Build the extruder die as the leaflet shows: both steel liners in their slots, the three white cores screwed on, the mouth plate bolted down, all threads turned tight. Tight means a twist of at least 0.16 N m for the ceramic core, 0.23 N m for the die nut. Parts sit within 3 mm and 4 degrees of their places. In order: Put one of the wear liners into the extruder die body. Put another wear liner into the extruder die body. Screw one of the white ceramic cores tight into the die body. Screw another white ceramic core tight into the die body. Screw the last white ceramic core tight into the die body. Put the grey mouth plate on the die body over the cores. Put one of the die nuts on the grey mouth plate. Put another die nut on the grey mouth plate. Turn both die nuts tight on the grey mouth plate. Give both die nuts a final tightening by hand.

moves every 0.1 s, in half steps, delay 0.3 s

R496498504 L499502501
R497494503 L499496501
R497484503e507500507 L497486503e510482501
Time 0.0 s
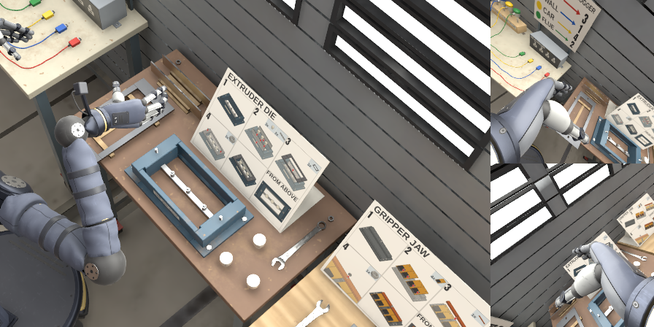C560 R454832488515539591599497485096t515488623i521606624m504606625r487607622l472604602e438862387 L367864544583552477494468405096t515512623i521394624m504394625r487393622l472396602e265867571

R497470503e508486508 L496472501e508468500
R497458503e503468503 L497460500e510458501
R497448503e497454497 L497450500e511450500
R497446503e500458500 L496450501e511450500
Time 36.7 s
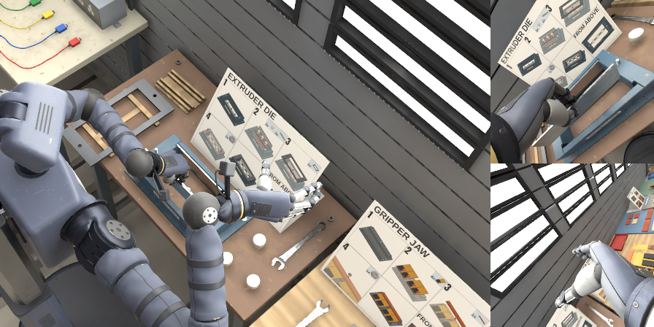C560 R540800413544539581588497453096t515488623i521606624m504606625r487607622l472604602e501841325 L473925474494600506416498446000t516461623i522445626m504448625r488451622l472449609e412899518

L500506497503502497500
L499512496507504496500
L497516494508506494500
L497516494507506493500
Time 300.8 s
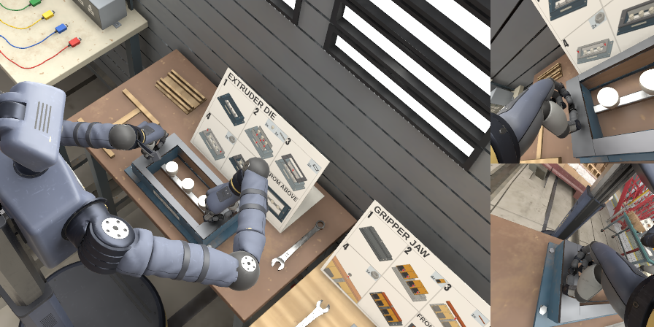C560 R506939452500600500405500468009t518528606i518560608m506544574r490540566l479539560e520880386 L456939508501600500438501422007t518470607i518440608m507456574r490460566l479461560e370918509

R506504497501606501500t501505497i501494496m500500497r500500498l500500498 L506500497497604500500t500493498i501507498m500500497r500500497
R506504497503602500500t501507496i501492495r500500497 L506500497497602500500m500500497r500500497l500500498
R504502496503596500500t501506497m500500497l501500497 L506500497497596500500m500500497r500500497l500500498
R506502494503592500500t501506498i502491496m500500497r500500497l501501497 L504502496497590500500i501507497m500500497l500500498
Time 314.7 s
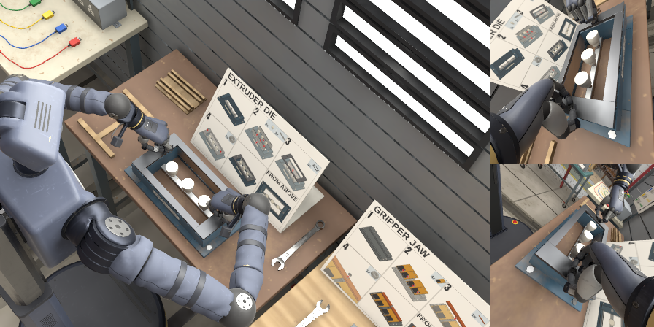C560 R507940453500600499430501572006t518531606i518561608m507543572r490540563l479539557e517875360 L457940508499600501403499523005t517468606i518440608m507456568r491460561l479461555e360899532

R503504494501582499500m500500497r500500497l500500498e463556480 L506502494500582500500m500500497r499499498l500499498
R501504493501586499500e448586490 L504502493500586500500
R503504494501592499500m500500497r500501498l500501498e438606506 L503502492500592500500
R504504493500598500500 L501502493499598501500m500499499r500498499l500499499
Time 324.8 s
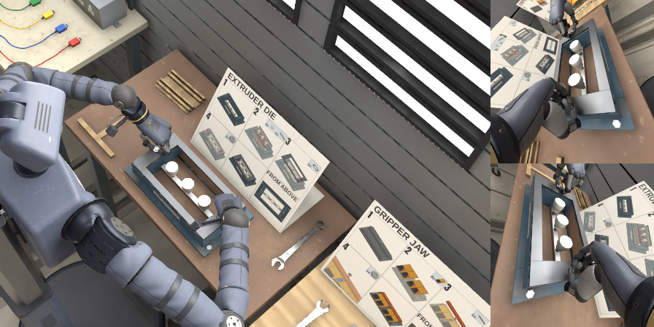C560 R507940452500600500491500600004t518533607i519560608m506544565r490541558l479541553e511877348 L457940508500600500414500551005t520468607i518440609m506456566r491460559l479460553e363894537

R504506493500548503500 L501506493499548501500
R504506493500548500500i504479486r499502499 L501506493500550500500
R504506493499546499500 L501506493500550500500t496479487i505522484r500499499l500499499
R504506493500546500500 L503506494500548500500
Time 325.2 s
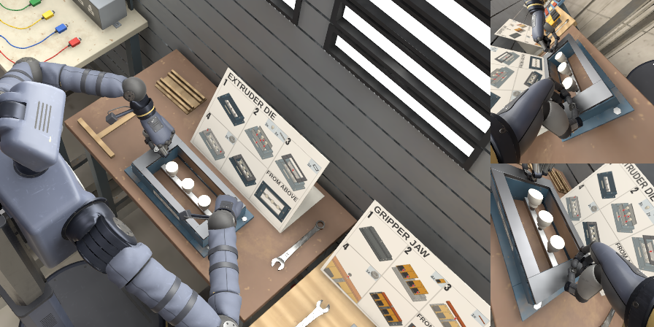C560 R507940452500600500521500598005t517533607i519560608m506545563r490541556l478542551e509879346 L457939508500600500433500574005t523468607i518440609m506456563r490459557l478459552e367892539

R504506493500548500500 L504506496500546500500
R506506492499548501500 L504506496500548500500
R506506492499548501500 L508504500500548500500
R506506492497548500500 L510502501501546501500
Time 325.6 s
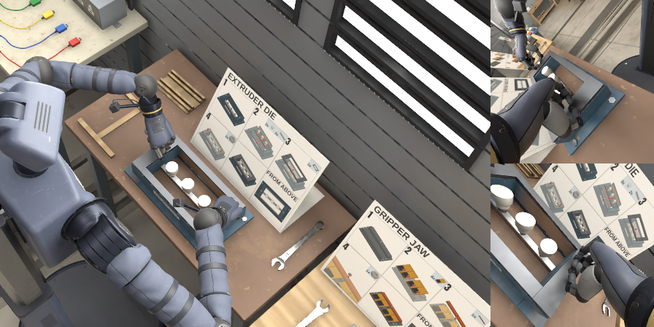C560 R507940452500600501553499585005t516533607i519560609m506545563r490543556l478542551e505885347 L457940507500600500463500593004t523467607i518441609m506455563r490458556l478458551e375891539

R506506492497550500500t507520489i504479486 L511502500503546500500t496484490i504518487r500499500
R506506489499538501500t504510495i501489494 L511502500500534500500t497493496i502510494
R506506489499518501500t502500500i499500500 L513502501500514500500t498503501i500499500r500501500
Rt499498500i500501500 Lt498511506i499496501r500501500
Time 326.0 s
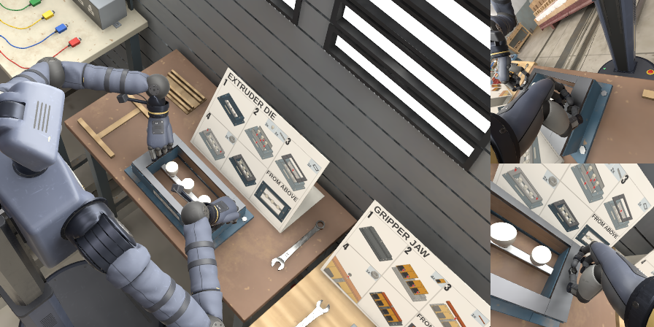C560 R507940452501600501578499562005t513533607i519561609m506545563r490543556l478542551e501895352 L456940506500600500497500600000t525463605i518443608m506455563r490458556l478458551e384891538

Rt499496500i501502499 Lt498512506i499495501
R506508494t499495501i500503499 Lt497511504i499495500
Rt501495501i500506499m500499503r500498502l500499502 Lt495513503i499492500m500501503r500501502l500501502
Rt502497500i499505499m500499507r500499504l500499503 Lt491516504m500501507r500501503l501502505
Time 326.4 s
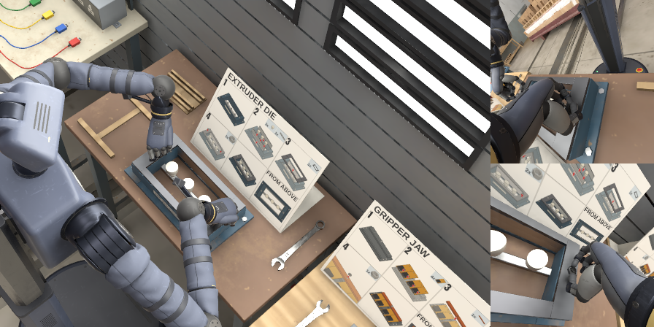C560 R507939451500600501585499552006t514532607i518563609m506545563r490543556l478542551e499899355 L456939506500600500508500600000t527459602i518442608m506455563r490458556l478458551e388890538

Rt503498499i499504499m500498507r501497505l501498506 Lt489515504m500502508r500501507l500501504
Rt503499499m500500506r500499506 Lt490508502m500500507l500501503
Rt503499499i499501500m500500505r500500504l500500503 L501502499t497498500m500500505r500500504l501502503
R501504499500480500500r500500504l500500502 L500502500500480500500r500500504l501501505
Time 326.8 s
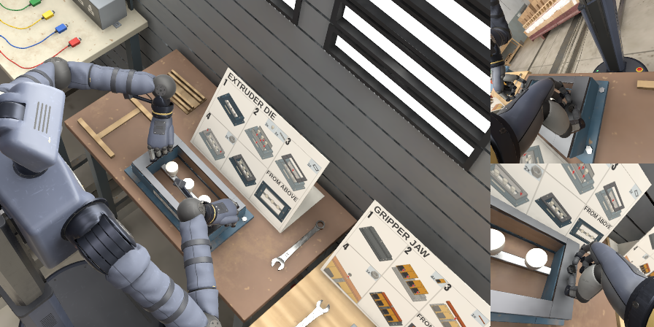C560 R507940451500600500586500552013t515528607i518568608m506543568r490541558l478541553e499899355 L457940506500600500508500600014t522474606i517434608m506456568r490459559l478460554e388890538

R503504500500448500500t500502500i500499500r500500503l500499502 L501504501500450500500t501497499i501503499r500500502l501500503
R503504500500430500500t500505499i501496499m500500498r500500501l501499500e533446479 L501504501500430500500t501494497i501507497m500500497r500500499l500499500e417500513
R501504499501424501500t500508498i501493498m500500497r500500497l501500498 L500502500500424500500t501499500i500499500m500500501r500500501l500500501
R503504500501422501500m500500497r500500497 L501502501500422500500m500500501l500500501
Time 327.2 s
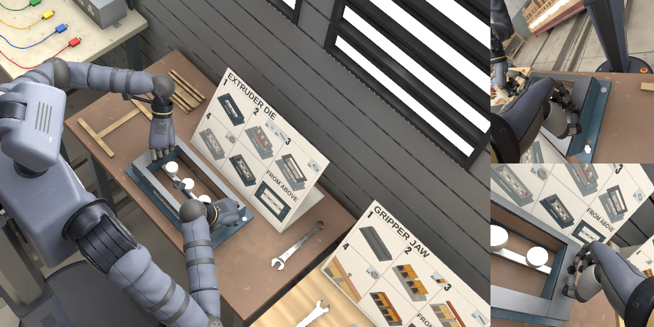C560 R507940451500600500579500561015t518527606i517569607m506543574r490540564l478540558e500898354 L457940507500600500497500600015t517475607i517433608m506457574r490460565l479462558e387890538

R503502500501422501500t499496501i499501501m500500503r500500502l500500502 L501502501500422500500i499498502
R504500499501442501500t499499501i500499501m500500503r500500503 L501500499500444500500t500496501i500504501
R504502499501474501500t500507497i501491497m500501500r500501500l500500501 L503502497500476500500t500495500
Rt502518492i504482491m500500497r500500497l500500497 L503504497500494500500i501505500
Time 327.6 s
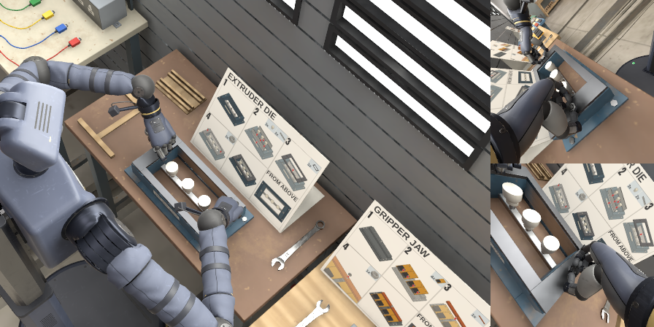C560 R507940452500600500534500594006t518532605i518564606m506543571r490540563l479539556e506883347 L457940507500600500443500582013t518473606i518434607m506457574r490460566l479461559e373891539

Rt503518491i504482490m500500497r500500497l501500497 Lt500501500i501505500
Rt503519490i504481489m500500497r500500497l501501497 Li501505500
Rm500500497r500500497l501501498 Lt500496498i500504498r500500499
Rm500500497l500500498 Lt501486494i502510493m500500497r500500497l500500498
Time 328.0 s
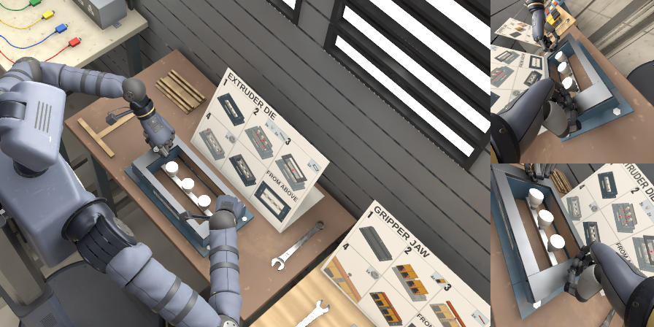C560 R507940452500600500516500599006t517532605i518562607m506543571r490541563l479539557e509878346 L457940508500600500429500570008t518470607i518439608m506457574r490460566l479461560e367892539

Rt503519489m500500497r500500497l500500498 Lt502479489i503516488l501500497
Rm500500497l500500498 Lt502480489i504518488m500500497r500500497
L501502496t502478488i504520487m500500497r500500497l501499497
R503506497500512500500m500500497r500501498l500501498 L501502496500514500500m500500497r500500497
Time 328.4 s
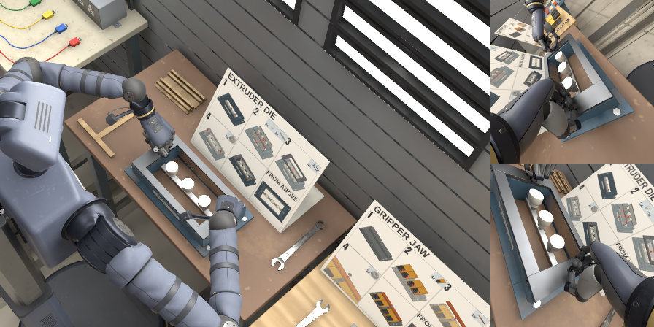C560 R507940452500600500516500599005t517533606i518562607m507543568r490540560l479540554e509878346 L457940507500600500429500570006t518470606i518440608m506457573r490460565l479461559e367892539

R503506497500530500500 L503502494500532500500m500500497r500500497l500500498
R503506497500544500500 L503504494500542500500i505521486m500500497r500500497l500500498
R501506496500548500500i504480488m500501499r499501499l500501499 L503504494500546500500
R501506496500548500500 L503504494500548500500m500500497r500499497l500499498
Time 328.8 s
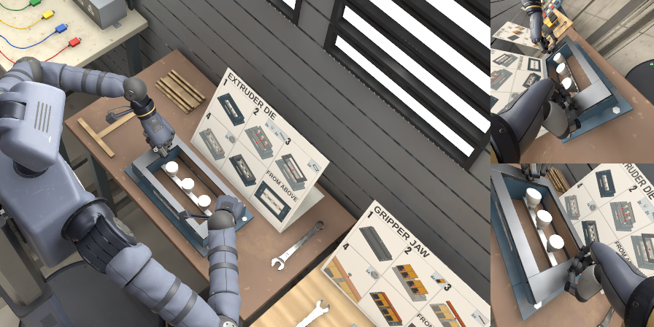C560 R507940452500600500522500598005t517533606i518562607m507544564r490541557l479540552e509879346 L457940507500600500434500575006t518469607i518440608m506457569r490460561l479460555e368892539

R501506496500548500500 L503504494500546500500
R500506497500548500500 L503504494500546500500
R499506499500548500500 L500504494501548501500m500499498r499499499l500499499
R499506499500546500500 L500504494500548503500
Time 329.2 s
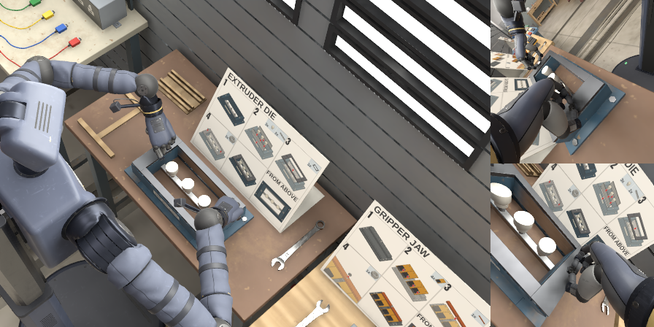C560 R508940451500600500553500585005t515533606i518561607m507544563r490542556l478542551e505885347 L457940507501600500463500593006t519469607i518440608m506457566r491459558l479460553e375891539

R499506499500546500500 L500504494499548501500
R497506497500548500500e477560559 L499504496500546500500t499479487m500499499r500499499l500499499
R497506497500548500500 L497504497500546500500
R497506500500548500500 L497504497501546501500
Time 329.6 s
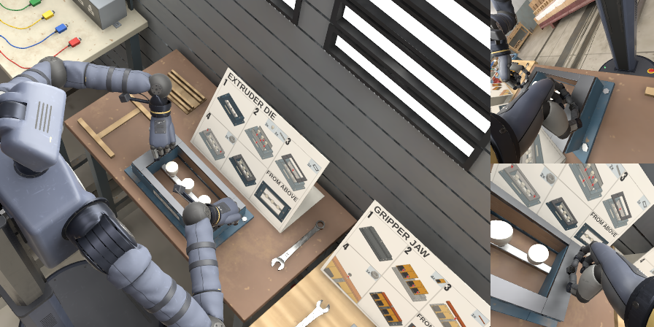C560 R508940451500600500579500562004t514533606i519560607m507544563r490542556l478542551e501894351 L458940507500600500497500600006t520469607i518441608m506456563r490458557l478459552e385890538

R497506500500548500500t508519489i504483490m500501500r500501499 L497504497501548501500
R496506501500548500500 L499504496501548501500
R496506504500546500500t508520488i504482489 L499504496500546500500
R497504508500534500500 L497504497499534501500
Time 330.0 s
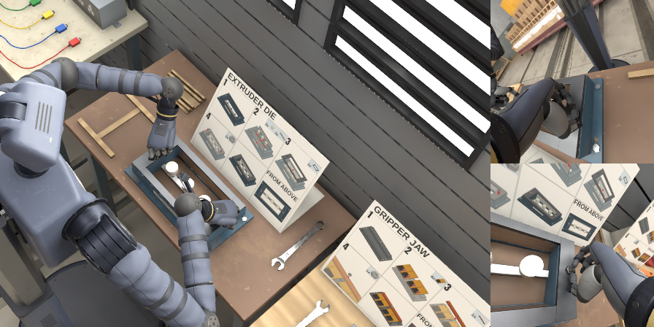C560 R508940450500600500595499530003t513534606i518560607m507544563r490542556l478542551e497903359 L458940506500600500531500595005t521468607i518441608m506455563r490458556l478458551e393888537

R499504510500516500500 L499504499499518501500
R500504508 L499504499
hold
R500502500 L501502501500500500500
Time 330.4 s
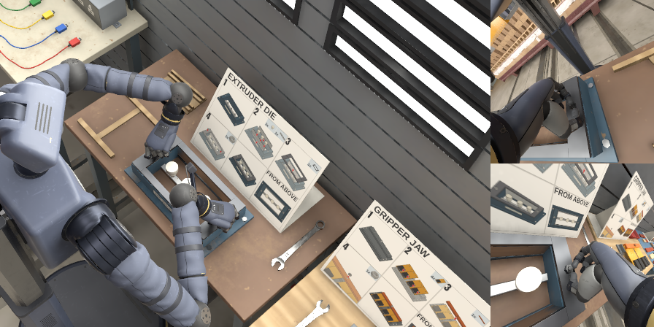C560 R507940449500600500600500503001t514536605i518558607m507545563r490543556l478542551e491911367 L457940506500600500556500583005t522468607i518441608m506455563r490458556l478458551e400887535

hold
Rt508520487i504482489 Lt496480487i505520485r500499500
hold
hold
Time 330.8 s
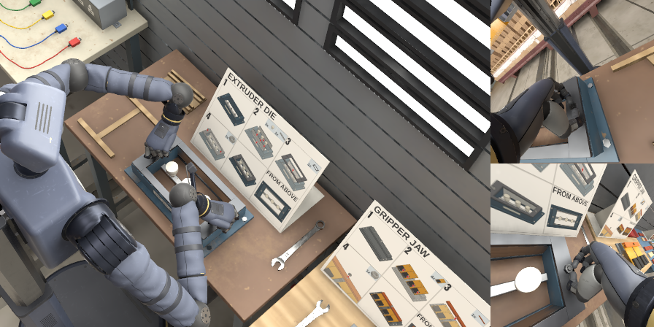C560 R507940449500600500600500502000t515537605i519557607m507545563r490543556l478542551e491911367 L457940506500600499557500582005t522468607i518441609m506455563r490458556l478458551e401887535

Rt504512493i502490494 Lt498488494i503512493
Rt500501499i500499499 Lt499499500i500501500
Rt500498500i500501500 Lt500501500i500499500r500501500
Rt500497501i500503500 Lt500503500i499498500
Rt500495501i499504500 Lt500504501i499496499
R503504500t500492500i499507500m500499502r500499502l500499501 Lt499507499i499492499m500501502r500501502l500501501
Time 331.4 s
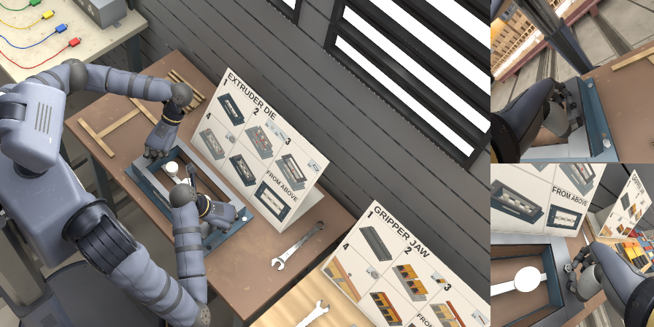C560 R507940449501600500600500502000t516537606i518557607m507545563r490543556l478542551e491911367 L457940506500600500556500583006t523468607i520441609m506455563r490457556l478458551e401887535

Rt501490501i499510500m500498506r500499504l500499504 Lt497504499i498491499m500501506r500501504l500502503
Rt501493501i499507500m500498507r500498507l501498506 Lt496503499i499495499m500502507l501502506
Rt501498500m500499507l500500504 L503502497t496500500m500501507r500501507l501501504
Rm500500506r500500503l500500502 Li500501500m500500506r500501505l500500502
